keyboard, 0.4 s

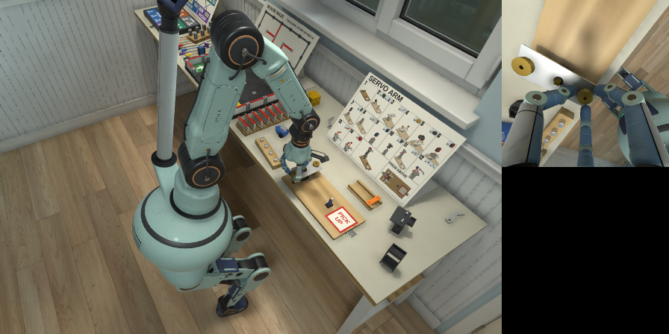R 173 915 782, 1 100 -1, -85 0 -53, 33, tips 0 -25 147, 21 12 146, -21 12 146. Base. Camera 1734, 1 75 66, 100 -2 0

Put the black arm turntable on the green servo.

> r23 w1 x1
